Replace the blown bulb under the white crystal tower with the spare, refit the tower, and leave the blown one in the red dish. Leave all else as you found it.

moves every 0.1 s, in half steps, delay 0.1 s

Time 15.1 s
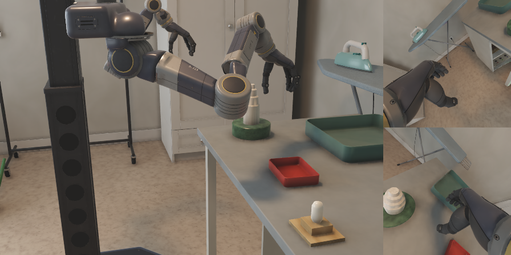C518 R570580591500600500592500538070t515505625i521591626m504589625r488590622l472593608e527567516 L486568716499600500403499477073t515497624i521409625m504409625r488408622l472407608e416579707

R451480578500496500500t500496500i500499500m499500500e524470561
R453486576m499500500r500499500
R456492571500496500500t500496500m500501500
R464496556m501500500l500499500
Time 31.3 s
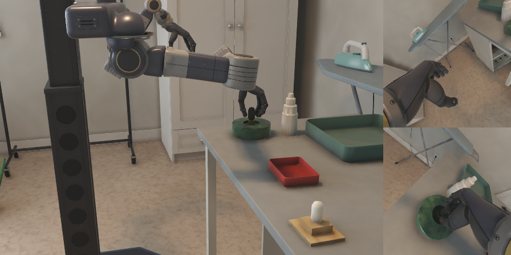C518 R552609622500600501599500513027t515526624i521567625m504568625r488569622l472571609e534556539 L486568716499600500403499477073t515497624i521409625m504409625r488408622l472407608e416579707

R499498496498610500500t500502500i500498500m500497500r500498500l500497500e484508606
R497502494498610502500t500504499i499498499m500498499e481480602
R497500496498604502500t500503500i500496500m500497500r500497500l500497500e481452588
R497498496498572500500t500504500i500496500m500495500r500495500l500495500e485456559
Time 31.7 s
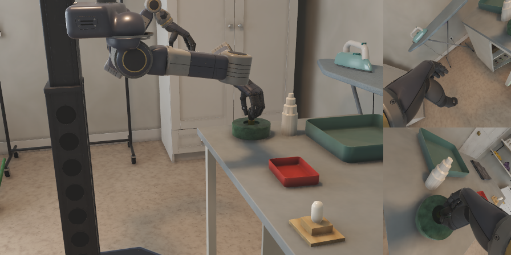C518 R553609621500600501577501436024t515527624i521567625m504567625r488567622l472569609e531556561 L486568716499600500403499477073t515497624i521409625m504409625r488408622l472407608e416579708

R498496498500536500500e490470530
R497498496500506500500t500503500i499500500m500499500e497476509
R498498498500480500500t500504499i499497499m500499499r500496500l501496500e503472495
R498498498500442500500t501511496i499494498m500498498
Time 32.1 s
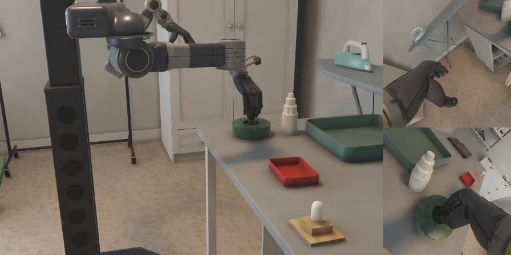C518 R553609621500600500551500414020t515529624i521565626m504564626r488563622l472564609e529548569 L487568716499600500403499477073t515497624i521409625m504409625r488408622l472407608e416579707

R498498498500410500500t501515495i500490497m500496498e520470434
R498498498500396500500
R497498496500392500500m501495499r500499500
R497498496500392502500
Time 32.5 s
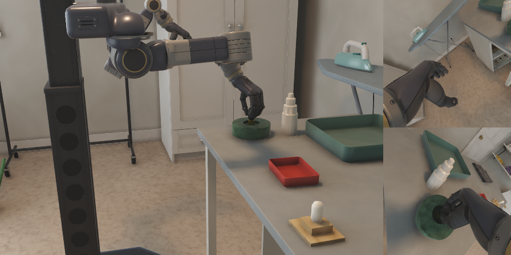C518 R553609622500600500586500449018t516531623i521564625m504564625r488560622l473561609e533542557 L486568716500600500403499477073t515497624i521409625m504409625r488408622l472407608e416579708

R498498498500392502500t501514496e505488398
R496498499502392500500t500514496m500495498
R495498497502396500500e491498404
R498498498502408502500
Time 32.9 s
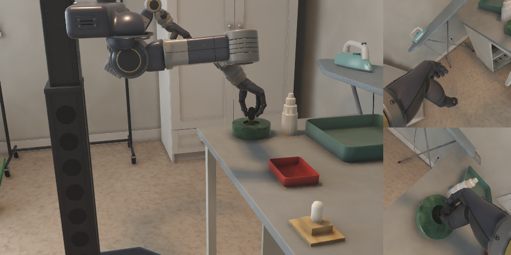C518 R552609621500600499592500538017t516531624i521564625m504564625r488559622l473561609e534540534 L486568716499600500403499477073t515497624i521409625m504409625r488408622l472407608e416579707

R498498498502422502500e490502447
R498498498502430502500
R498498498502434502500
R498498498502434500500
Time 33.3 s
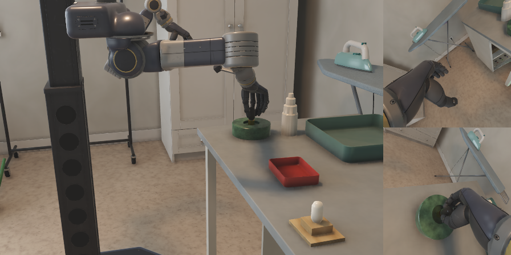C518 R552609621500600499552501585017t515531624i521563625m504564625r488559622l473561609e532540522 L486568716499600500403499477073t515497624i521409625m504409625r488408622l472407608e416579707

R500498498502434500500
R498496500500430500500e497584509
R498496500500422498500e497600533
R498498498500414500500
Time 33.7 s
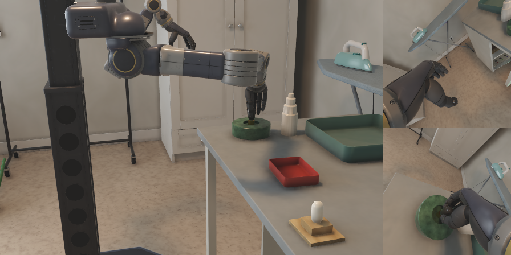C518 R552609621500600500505500600017t515531624i521563625m504564625r488559622l473561609e531553520 L486568716500600500403499477073t515497624i521409625m504409625r488408622l472407608e416579707

R498498498500404500500t502515495
R498498498500402500500t501512497i499494499m500497499
R498498500500436500500t500504499i500498500m500499500
R496498501500474500500t499499500i500501500m500501500r500501500l500501500
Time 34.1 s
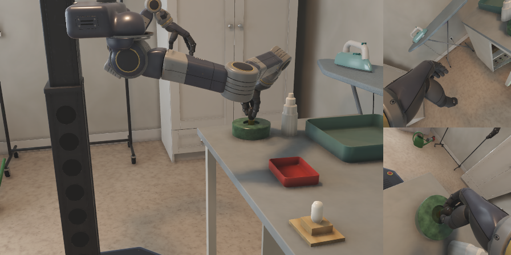C518 R552609620500600500440500580017t516531624i521563625m504564625r488559622l473561609e533561535 L487568716499600500403499477073t515497624i521409625m504409625r488408622l472407608e416579707

Rt499498500i500502500m500503500r500503500l500503500
R498498498498498500500t499498500i500504500m500504500r500504500l500504500
Ri500503500
Rm500502500r500502500l500502500
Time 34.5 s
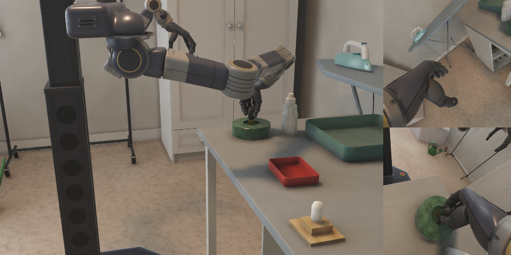C518 R552609621500600501432499573022t516527624i521564625m504565625r488560622l473563609e533561539 L486568716500600500403499477073t515497624i521409625m504409625r488408622l472407608e416579707

R497500496500508498500t499500499
R497500496500546498500e496504450
R498500498500584500500
R497500496500596500500e488496419
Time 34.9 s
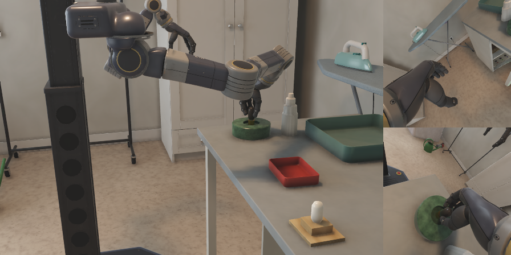C518 R552609621500600500443500582026t515526624i521567625m504568625r488563622l473566609e533561534 L486568716499600500403499477073t515497624i521409625m504409625r488408622l472407608e416579707

R498498498500592500500r500502500l500502500
R498498500502586500500t500499501i500501500r500506500l500505500e495468456
R498500500502580500500
R498498498500576500500e500478490
